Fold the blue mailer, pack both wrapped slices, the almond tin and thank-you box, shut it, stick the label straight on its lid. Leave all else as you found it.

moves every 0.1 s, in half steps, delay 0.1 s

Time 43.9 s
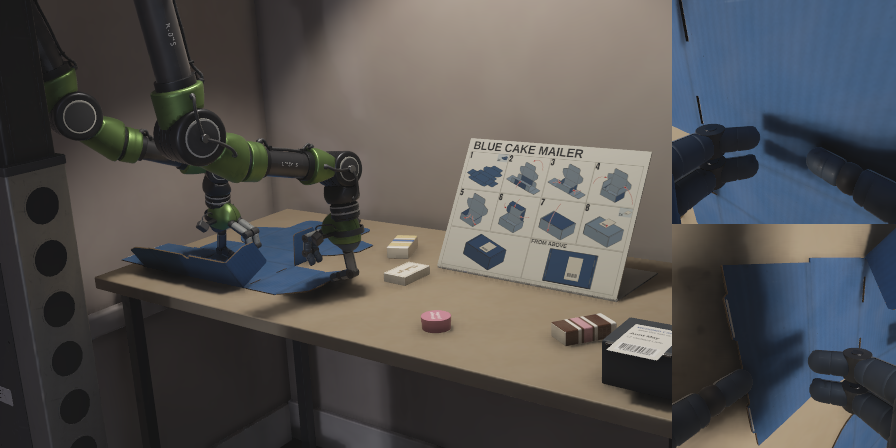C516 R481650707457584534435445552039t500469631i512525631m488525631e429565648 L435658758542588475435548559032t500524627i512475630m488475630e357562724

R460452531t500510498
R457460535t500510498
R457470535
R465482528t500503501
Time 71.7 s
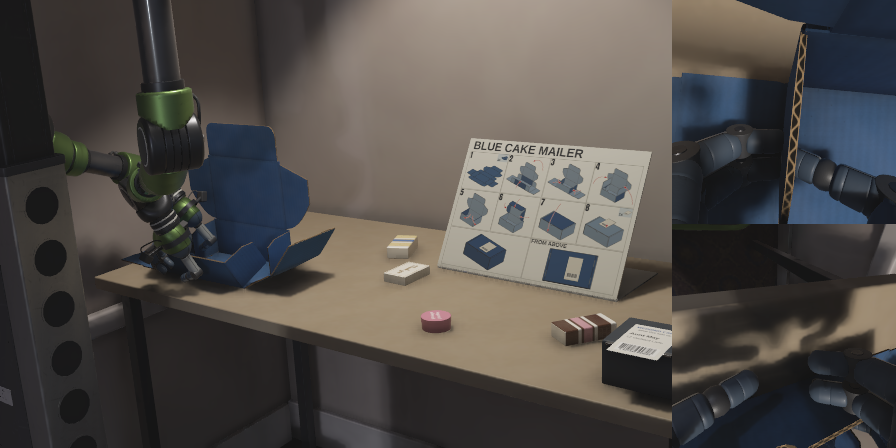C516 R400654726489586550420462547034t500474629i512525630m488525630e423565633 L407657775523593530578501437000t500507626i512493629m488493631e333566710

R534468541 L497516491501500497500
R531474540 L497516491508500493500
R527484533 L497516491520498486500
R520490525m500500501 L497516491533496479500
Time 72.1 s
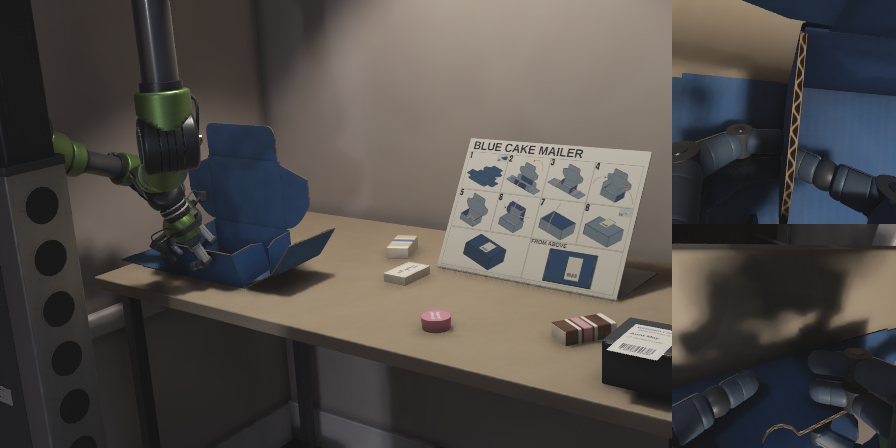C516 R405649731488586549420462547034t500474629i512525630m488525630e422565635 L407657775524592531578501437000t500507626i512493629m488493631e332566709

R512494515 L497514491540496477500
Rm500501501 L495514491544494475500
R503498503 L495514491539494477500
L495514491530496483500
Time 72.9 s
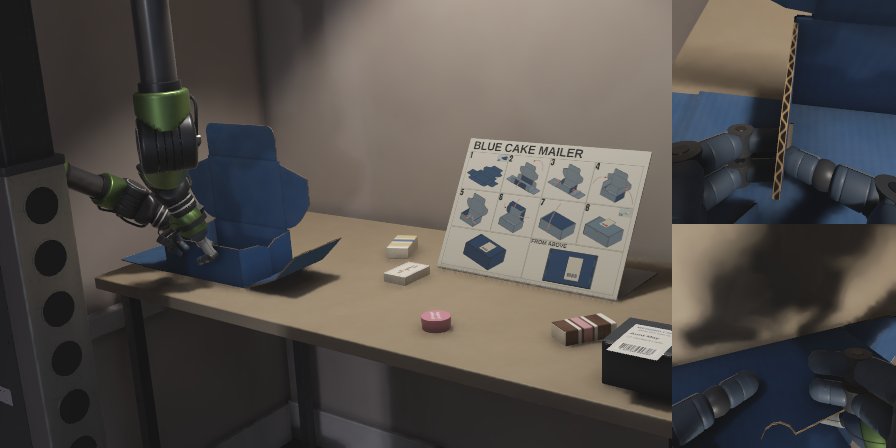C516 R407648734488586549420463547034t500474629i512525630m488525631e421565637 L407656776537571560581506442000t500506625i512493631m488493629e326565701

R489492457
R502484442499500503500
R532472429498498505500
R560460419498496507500
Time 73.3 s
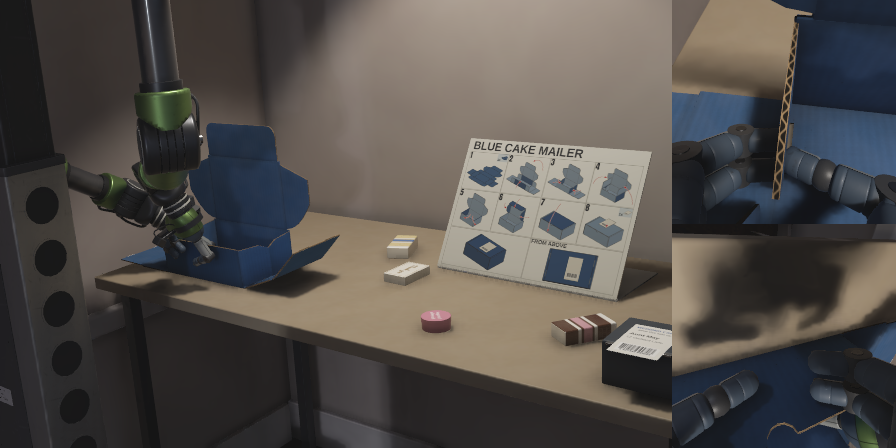C516 R406647730488586550420462547034t500474629i512525630m488525631e423565632 L407656776537571560581506442000t500506625i512493631m488493629e326565701

R586444413499496509500
R601434410499496509500
R614430416499496509500
R626432424496496508500
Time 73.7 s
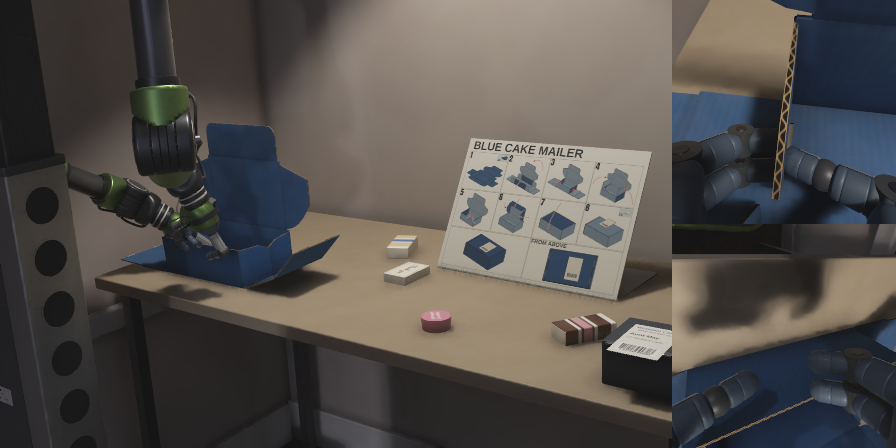C516 R418640717483586548421459545034t500474629i512525630m488525631e423562615 L407656776537571560581507442000t500506625i512493631m488493629e326565701

R635438438495498508500
R645444447495500508500
R647448448493502511500
R648448444493504511500
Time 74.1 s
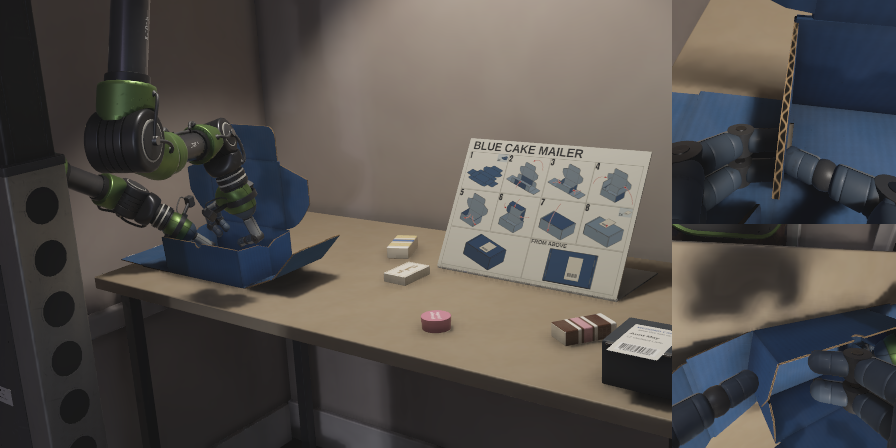C516 R438629706477586546422456545034t500474629i512525630m488525631e408559608 L407656776537571560581507442000t500506625i512493631m488493629e326565702

R646456432496504512500
R643472425498502513500
R637510427501500515500
R629548438501498515500
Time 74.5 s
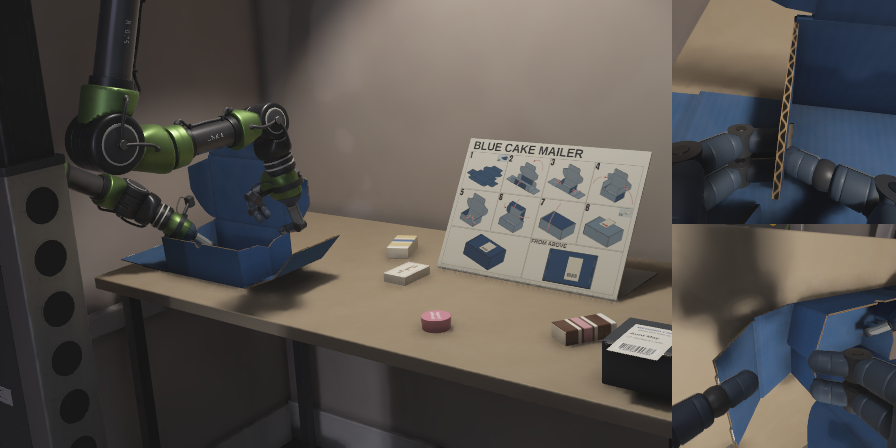C516 R460622696472585544427451547034t500474629i512525630m488525631e399561623 L407656776537571560581507442000t500506625i512493631m488493629e326565701

R608582456502496512500
R585600475502496510500
R557604492501498508500
R535598502
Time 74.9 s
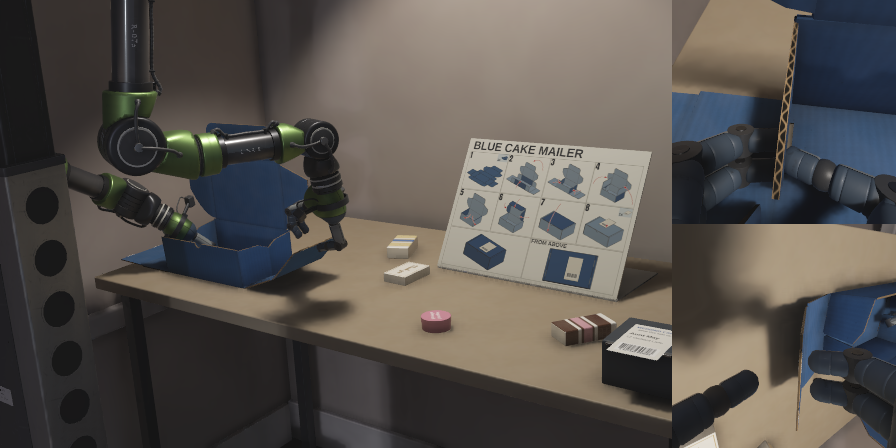C516 R478632688464582545430445545034t500474629i512525630m488525631e408565636 L407656776537571560581507442000t500506625i512493631m488493629e325565701

R512584509501500502500
R498568511501500502500
R493544511
R494522506
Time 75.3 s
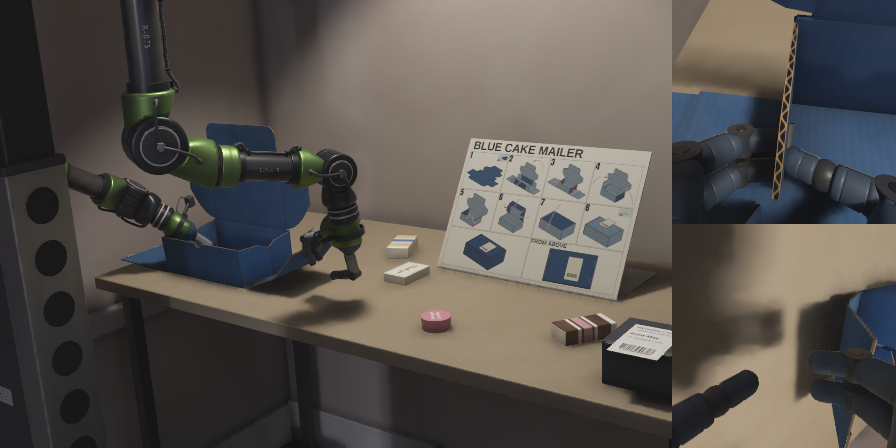C516 R482646689462580545431442544034t500474629i512525630m488525631e415565640 L407656776537571560581507442000t500506625i512493631m488493629e326565701

hold
hold
hold
hold
hold
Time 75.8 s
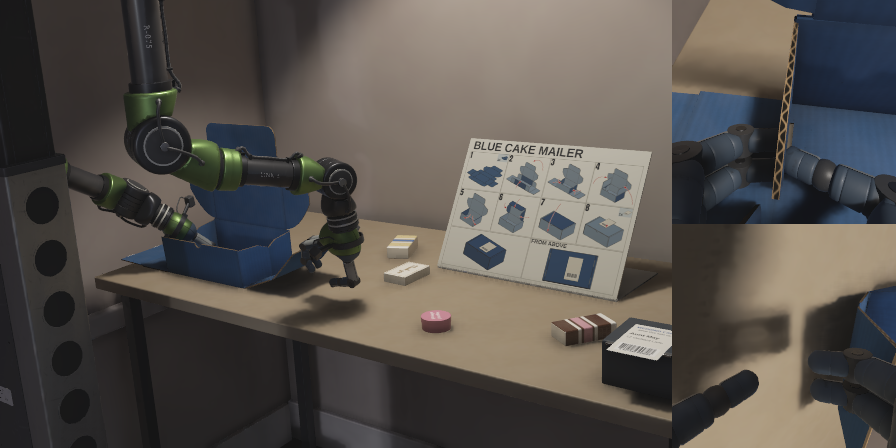C516 R482649689462580545432442544034t500474629i512525630m488525631e416565640 L407656776537571560581507442000t500506625i512493631m488493629e326565701

R498498501
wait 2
R477500519
R455500535501500502500
R435502549
R428502554
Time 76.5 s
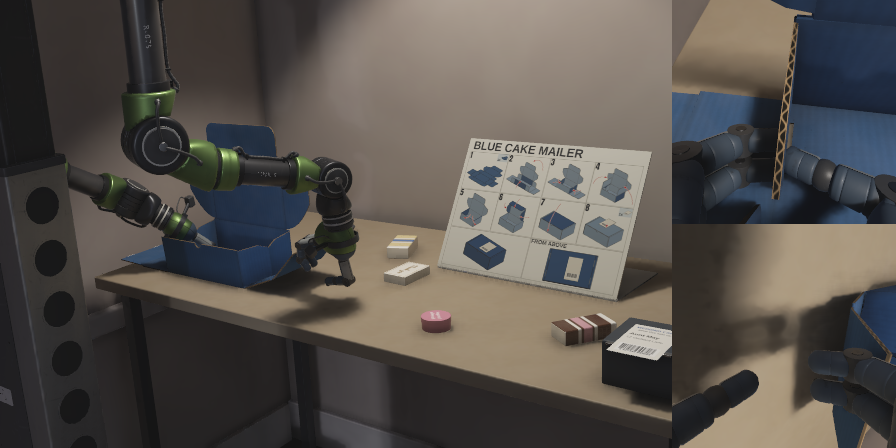C516 R478649693461580546432442544034t500474629i512525630m488525631e415565639 L407656776537571560581507442000t500506625i512493631m488493629e326565701

R427502556503500501500
R429502556503500503500
R427502556
R429500556503500503500
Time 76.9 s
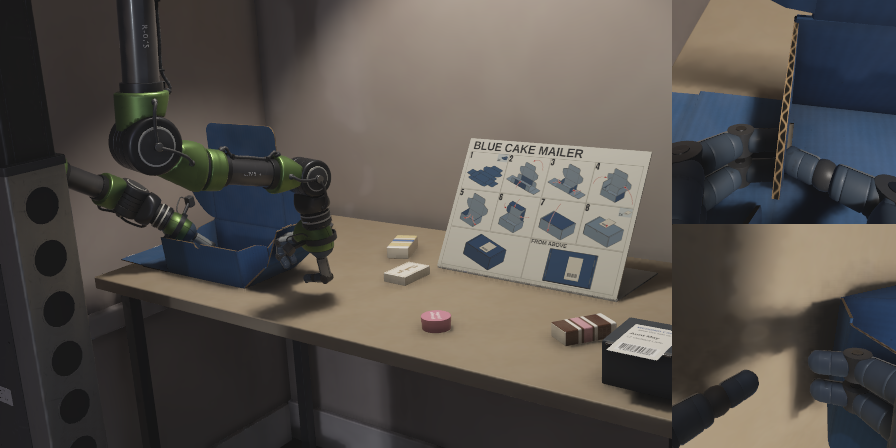C516 R467650701461580546432441544034t500474629i512525630m488525631e412565636 L407656776537571560581507442000t500506625i512493631m488493629e326565701

R429486556m500499499
R430472553
R435454549
R441444547
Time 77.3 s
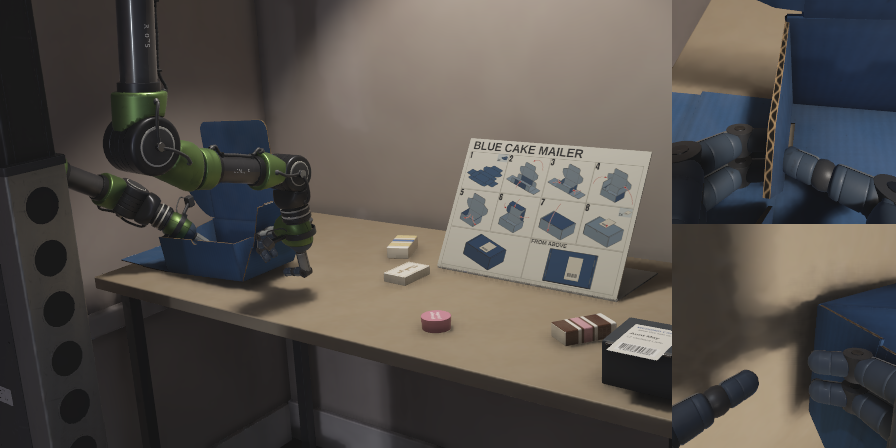C516 R456647710460579547433440543034t500474629i512525630m488524630e411565632 L407656776537571560581506442000t500505625i512492631m488493629e326565701

R446442543
R449448542
R446464545496500499500 L498514490500500500500
R445482548m500502501
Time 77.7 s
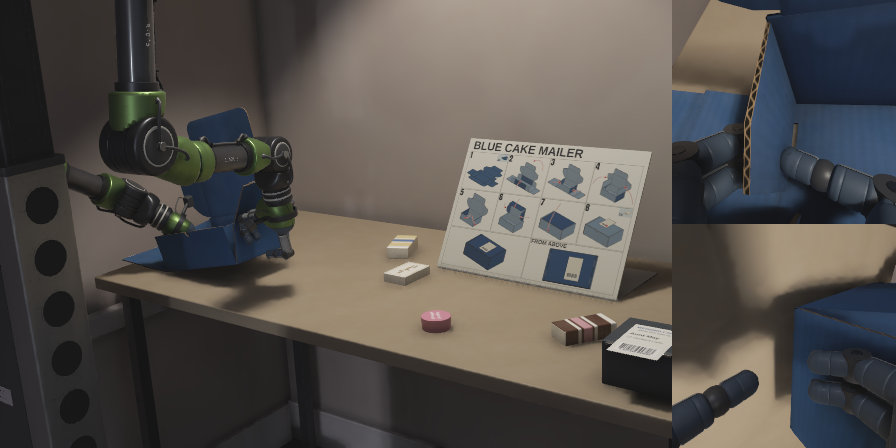C516 R447639716460578547433440543033t500474629i512524630m488523630e411564629 L407656776538571559581506442000t500505625i512490632m488493629e326565701

R457496539496500499500
R470502528496500499500i500503502
Rm500506503
R485510518i500505503m500507503
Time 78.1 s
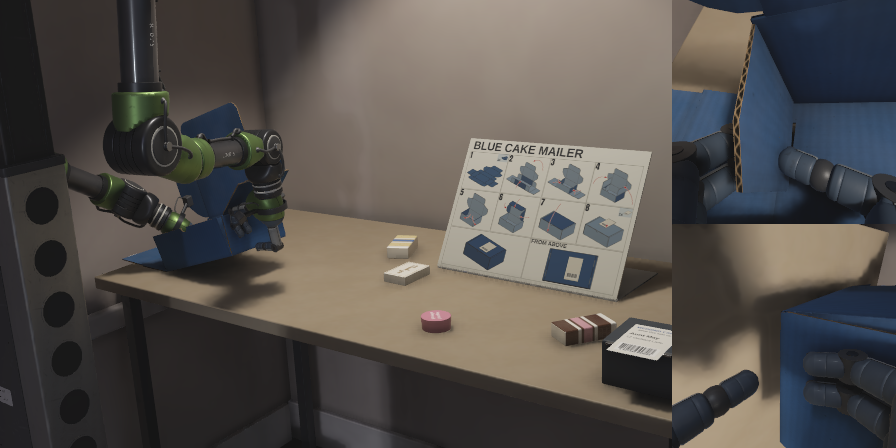C516 R443636720458577547434438543030t500474629i512521628m488520629e413564628 L407656776539571558580504440000t500505624i512488633m488493629e326565701

Ri500506504m500508503
Ri500506504m500509503
Ri500506504m500509503
Ri500506504m500510502
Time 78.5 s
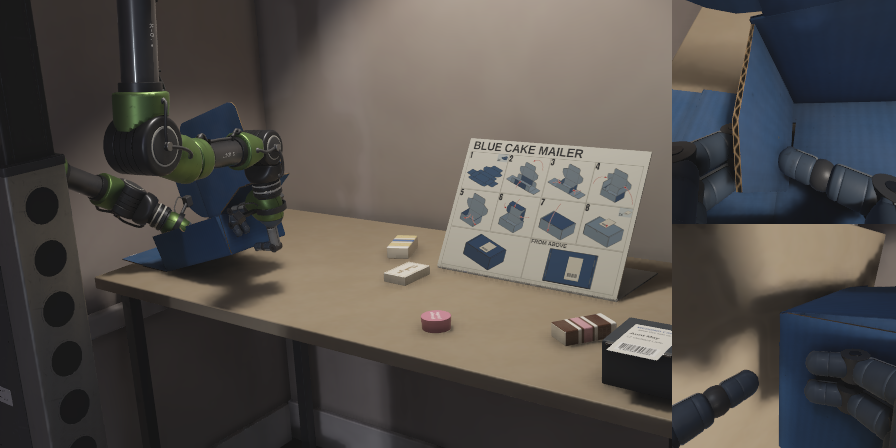C516 R442636720457577547435437542032t500474629i512524629m488522630e413564629 L407656776540571558580504440000t500505624i512488633m488493629e326565701

Rm500510502
R497508510i500505504
R503508503495502493500m500510502
R513506495497502492500
R523504487
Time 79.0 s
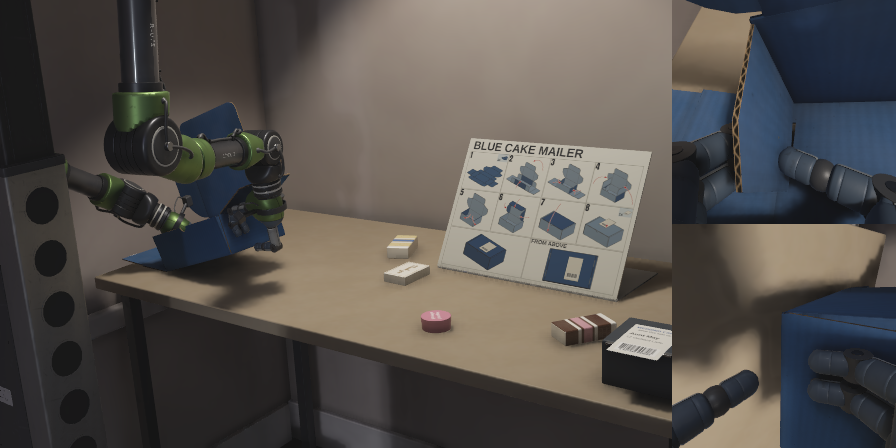C516 R442636720457577547434438543034t500474629i512526631m488524631e413564629 L407656776540571558580504440000t500505624i512488633m488493629e326565701

R533510479498502494500i500502502
R540520470 L499514492
R545534465i500499500m500502500
R545546465499500498500i500497497m500500499
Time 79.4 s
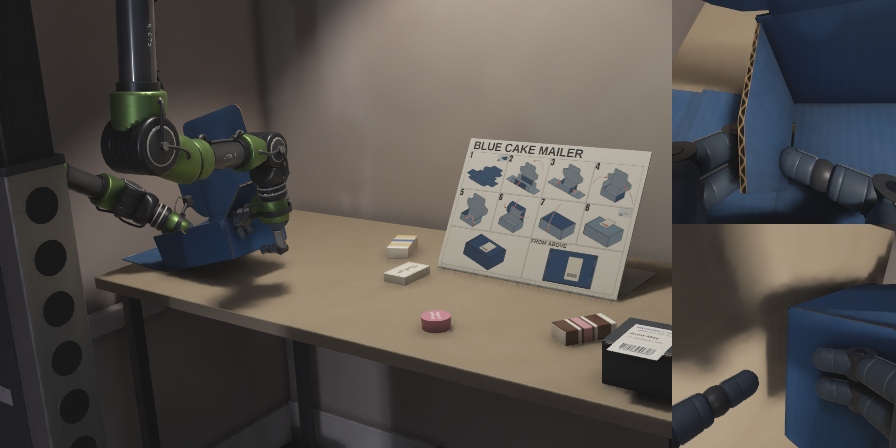C516 R446638718459578547433439543038t500474629i512529634m488530632e412564629 L407656776539571558581504441000t500505625i512489632m488493629e326565701

R545550465m500499499
R545548465m500498499
R545540465i500499499m500498499
R543532465m500497499
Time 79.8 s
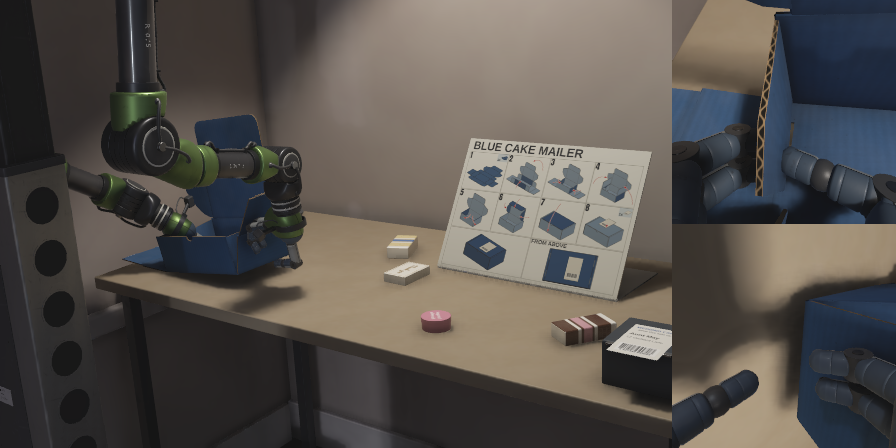C516 R453645712459578547433439543037t500474629i512526631m488529631e411565631 L407656775537571559581506442000t500505625i512491632m488493629e325565701

R538522469
R533514473m500497500
R523508481
R513502489m500498500
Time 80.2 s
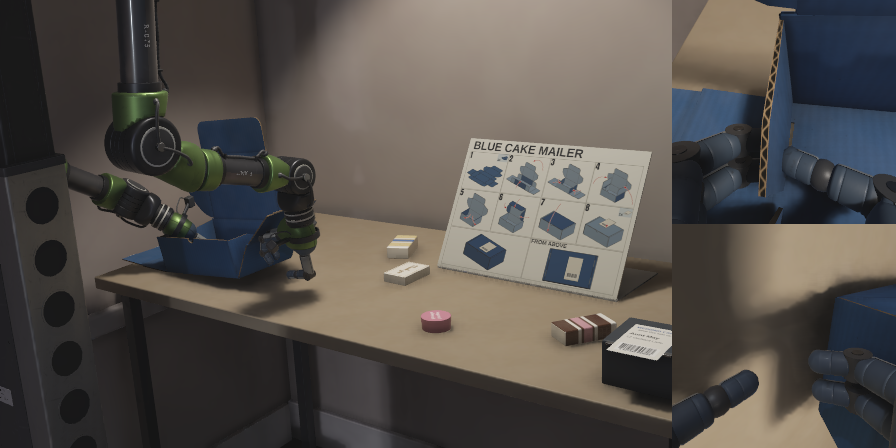C516 R460649707459578547433439543035t500474629i512525631m488526631e411565633 L407657775537571560581506442000t500505625i512491631m488493629e325565701

hold
Rm500501500
R500500500m500501500
hold
hold
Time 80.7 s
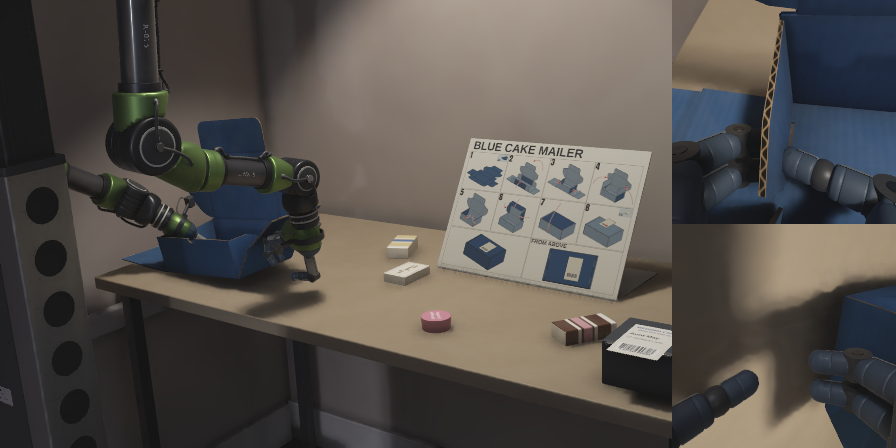C516 R461650706459578547433440543034t500474629i512525631m488525631e412565634 L407657775537571560581506442000t500505625i512492631m488493629e325565701

hold
L496510495504500501500
L497510497509500501500t500491495i500514492m500512494
L499508496514500503500t500492496i500512492m500511495
L499506498517500505500t500493497i500512493m500510496
L501506497517500505500t500494497i500511493m500509496
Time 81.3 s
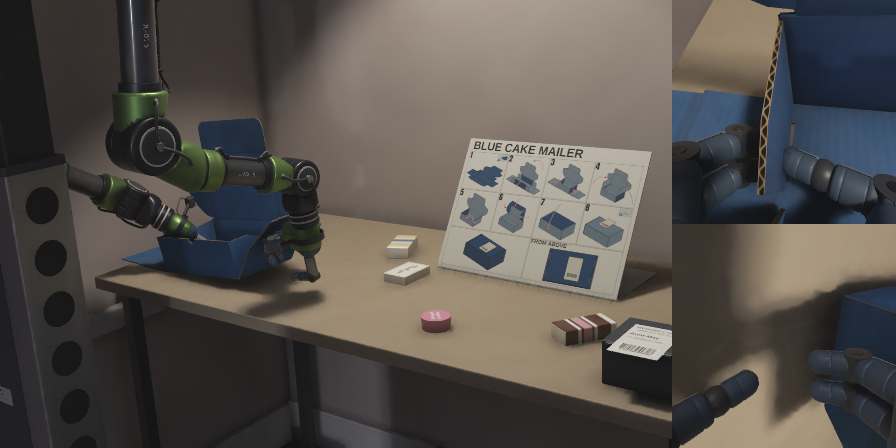C516 R461650706459578547433440543034t500474629i512525631m488525631e412565634 L407656775536570562581509442000t500506625i512491632m488493629e325565701

L502504499514500503500t500494497m500508496
Li500510494m500508497
L500504500t500494498
Lt500495498m500507497
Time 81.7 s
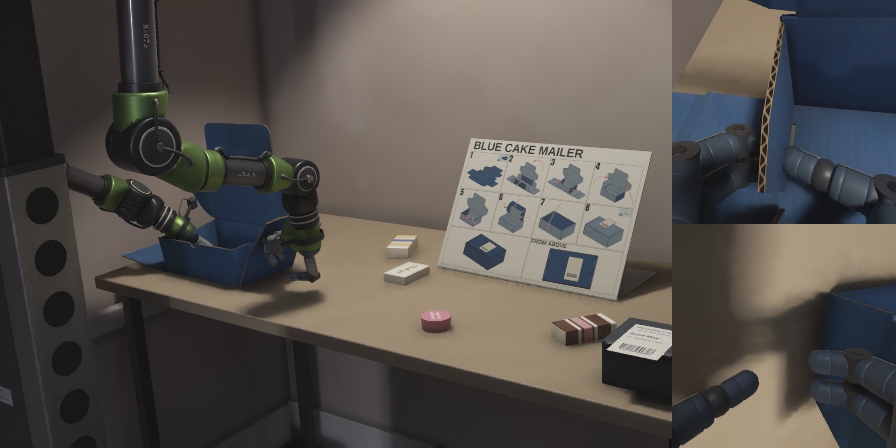C516 R461650706459578547433440543034t500474629i512525631m488525631e412565634 L408656775533568566581516443000t500506625i512491632m488493629e324565702

Li500509494
hold
Rm500499500
R497500497
R486500486
R468500471499500498500
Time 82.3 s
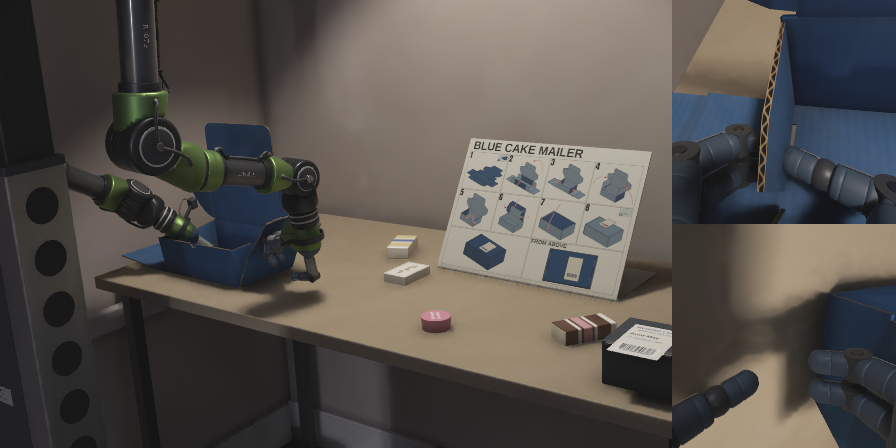C516 R461650705459578547433440543034t500474629i512525631m488524631e412565634 L407656775532568566581517443000t500506626i512491632m488493630e324565702

R443498455501502496500m500501500
R418496451501502491500
R390494466500504487500
R370492488500504483500
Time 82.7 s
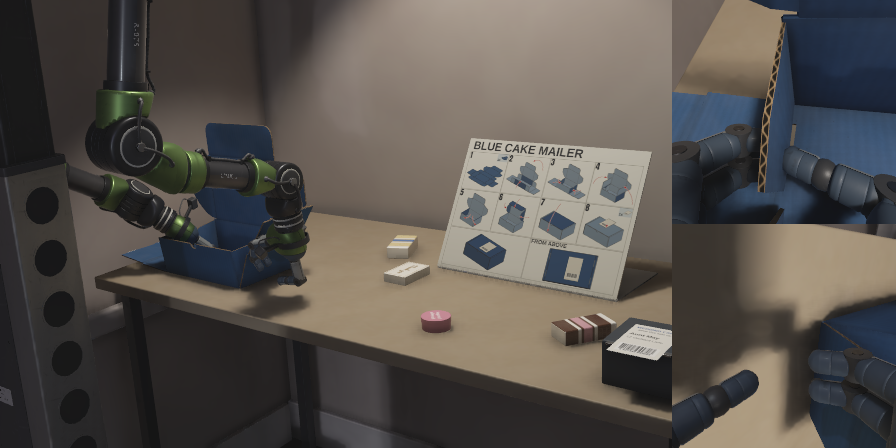C516 R452650699462580547432441544034t500474629i512525631m488525631e405563628 L407656775532568566581517443000t500506626i512491632m488493630e324565702

R369490514501506480500
R376492533502506482500
R385494553502506482500
R387498569502506482500
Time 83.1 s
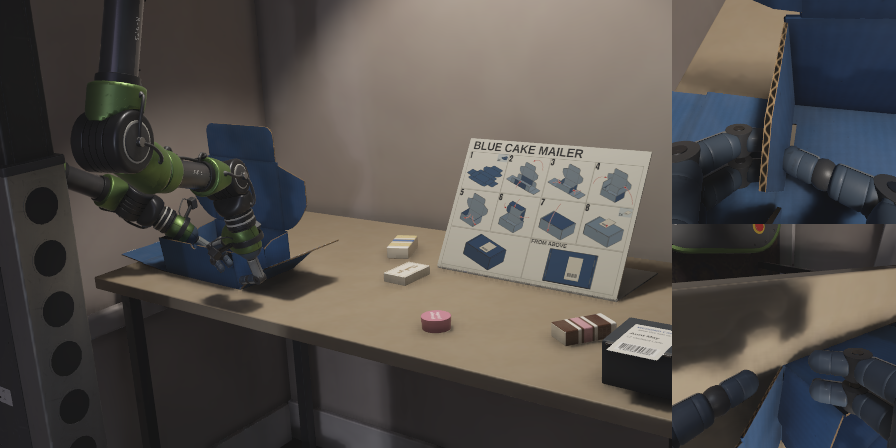C516 R433648701472583548427449546034t500474629i512525631m488525631e405559610 L407656775532568566581517443000t500506626i512492632m488493630e324565702

R388500585501506480500
R392502595501506480500
R398502601501506480500
R410502597500504483500
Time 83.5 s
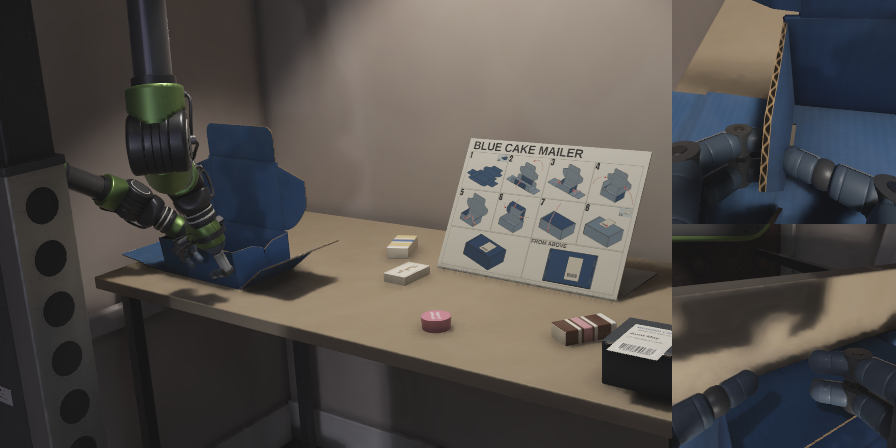C516 R416649713483585549424457548034t500474629i512525631m488525631e423561613 L408656775532568566581517443000t500506626i512492632m488493630e324565702

R423502588500504487500
R438502576499502492500 L502502499503502497500
R457500563 L503498501502500499500
R479498548 L503496501500500500500
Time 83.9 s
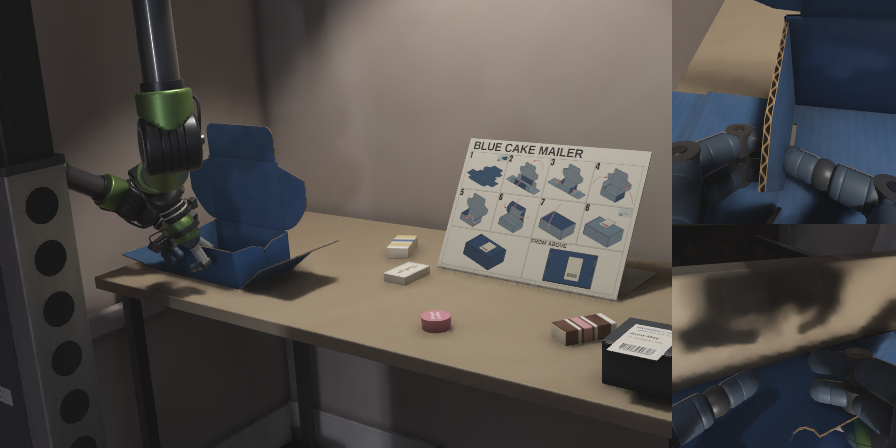C516 R404649727490586550422462550034t500474629i512525631m488525631e424565630 L407656775532568566581517443000t500506626i512492632m488493630e324565702

R500494536 L503494501500500500500
R514492527 L503496501500500500500
R518494521
R516496515
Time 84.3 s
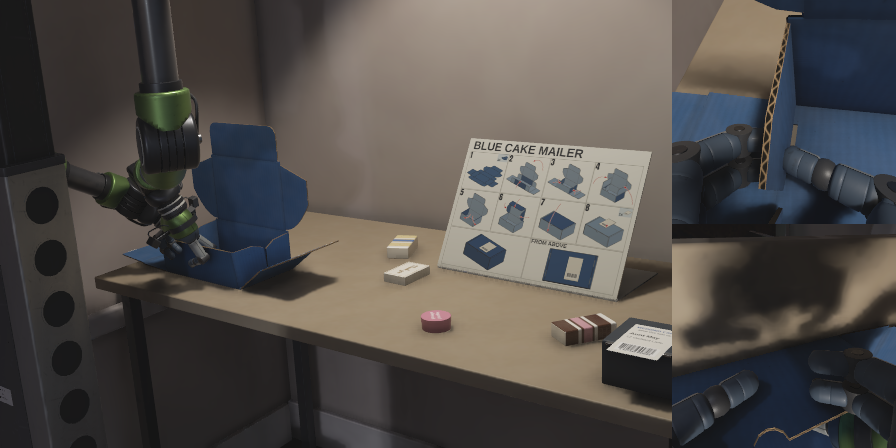C516 R404648733490586549422463550034t500474629i512525631m488525631e422566637 L408656776532569565580517443000t500506626i512492632m488493630e324565702

R510496511 L502498499501500497500
L501500497506500494500
R501498504 L499500498511500490500
L499502496513500489500t500494496i500508495m500507497
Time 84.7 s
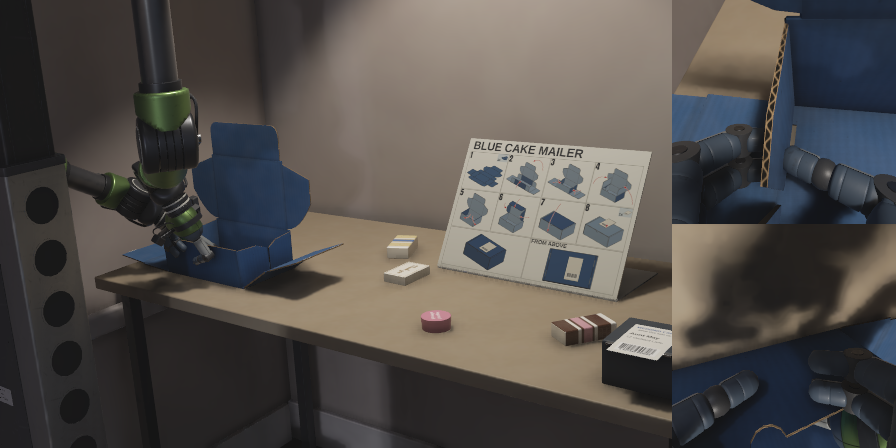C516 R406648735490586549422463550034t500474629i512525631m488524630e421566638 L408656776533568566581516443000t500507626i512492632m488493630e324565702

L497502497511500490500
L497502497508500493500
R497500497
R488498485
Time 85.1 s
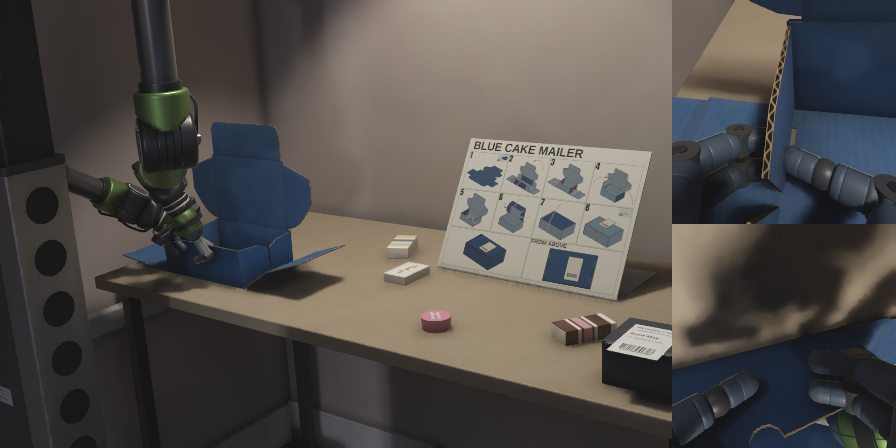C516 R406648735490586550422463550034t500474629i512525631m488524630e421565638 L408656776535564569582515444000t500507626i512492632m488493630e324565702

R483496472m500502501
R489492453m500501500
R506484436499500503500
R537472421496498508500
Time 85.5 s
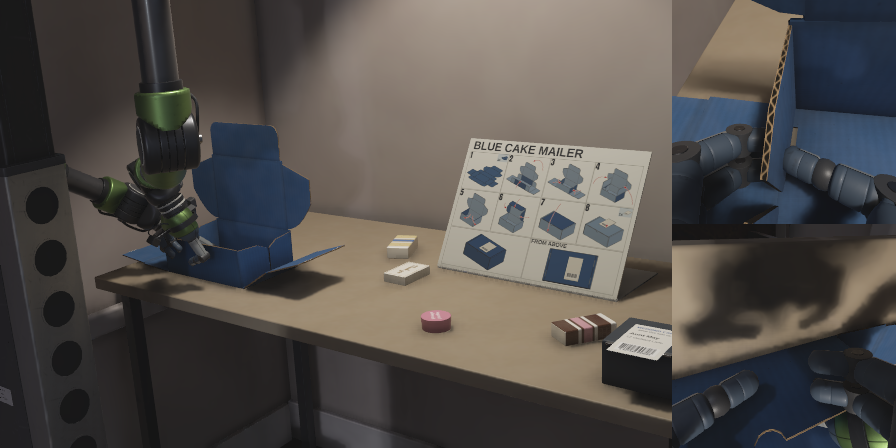C516 R404647731490586550422463550035t500474629i512525631m488526631e422565636 L408656776534564569582516444000t500506626i512492632m488493630e324565702

R563458411495498510500
R587442406495498510500
R600428406497498510500
R611418413496498508500
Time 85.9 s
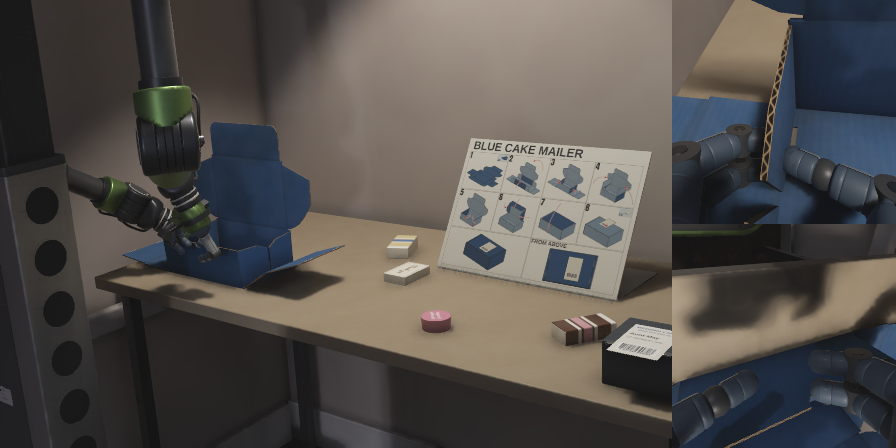C516 R414641717485587547423460550035t500474629i512525631m488526630e425563621 L408656776534564569582516444000t500506626i512492632m488493630e324565702

R619414423496498506500
R628418436494500506500
R638428446494500506500
R647442447492502507500
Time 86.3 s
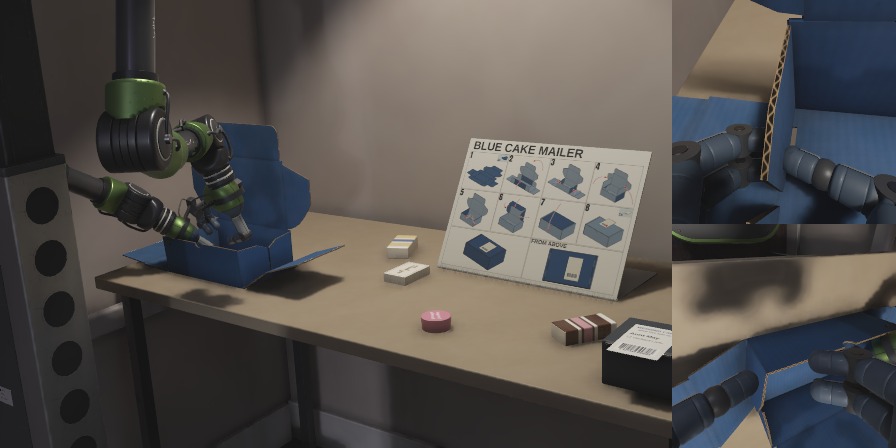C516 R432628705481587545425457550035t500474629i512525631m488526630e415558606 L408656776534564569582516444000t500507626i512492632m488493630e324565702

R650458439493502509500
R653476429495502510500
R650496422498502513500
R641528421503500514500
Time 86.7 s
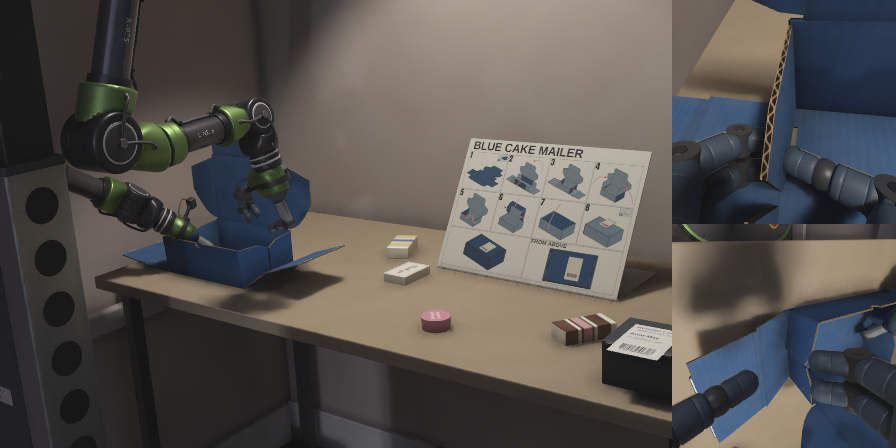C516 R455621695476587542428455552035t500474629i512525631m488526630e399559615 L408656776534564569582516444000t500507626i512492632m488493630e324565702

R628558430505498513500
R602590452507498512500
R572608476508496510500
R540610500506498511500
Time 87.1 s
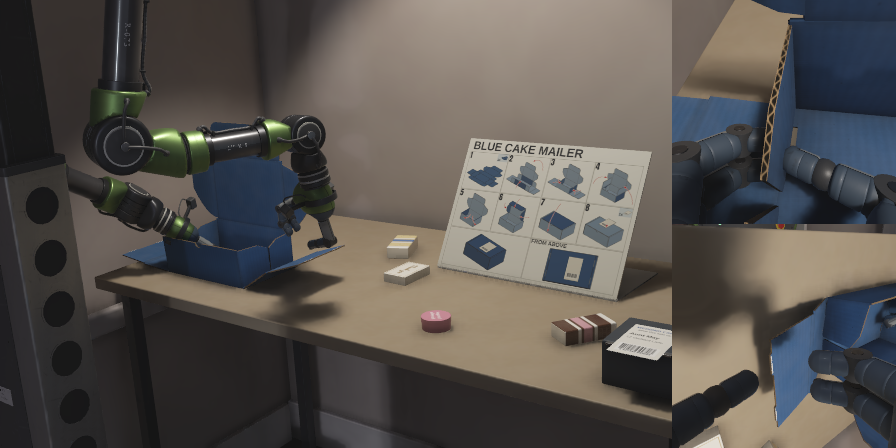C516 R474630686468584545431447550035t500474629i512525631m488526630e401563632 L408656776534564569582516444000t500506626i512492632m488493630e324565702

R516600513505498507500
R497582520
R488562519501500502500
R488538513
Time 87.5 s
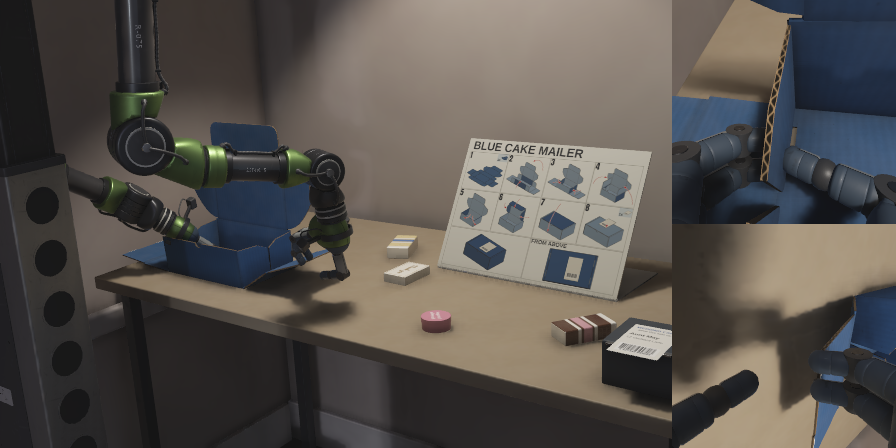C516 R477645687464581547433443547035t500474629i512525631m488526630e409565637 L408656776534564569582516444000t500506626i512492632m488493630e324565702

hold
hold
hold
Rm500501501
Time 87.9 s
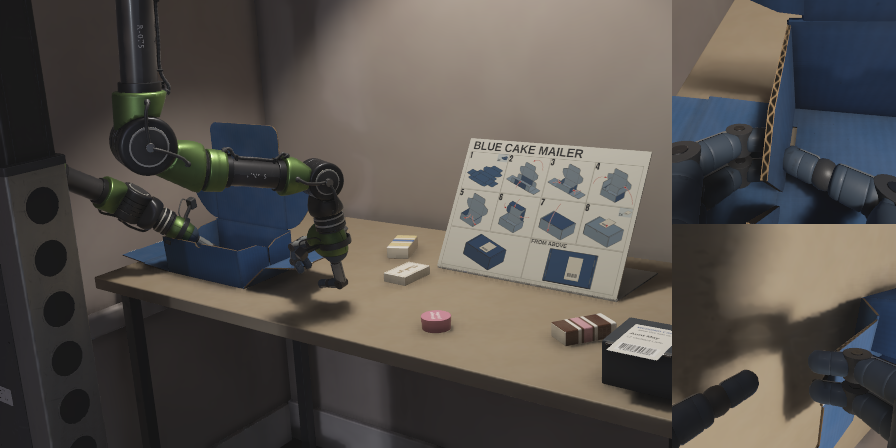C516 R476649688464581547433442547034t500474629i512525630m488525630e411565637 L408656776534564569582516444000t500507626i512492632m488493630e324565702

hold
R504500499499500496500 L499500496i500507496m500506498
R520498491492500490500 L499498496508502493500t500495497i500506496m500505498
R537500480484500480500m500501501 L499498498510502492500
R552512473475502471500 L499496498t500496498m500504499
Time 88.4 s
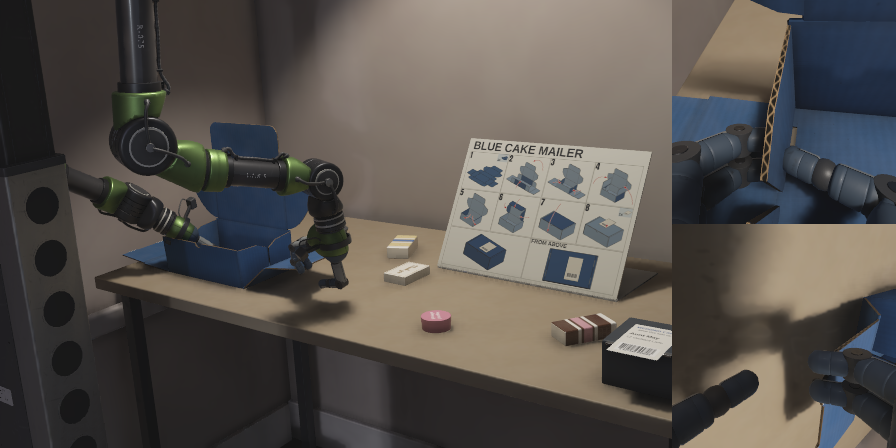C516 R477649688465582546433444548034t500474629i512525631m488525630e411565637 L408656776534564569582516444000t500507626i512492632m488493630e324565702

R554526472471504466500 L499496498510502492500i500505497
R545540477467506463500
R534544488467506461500
R519542495467506461500
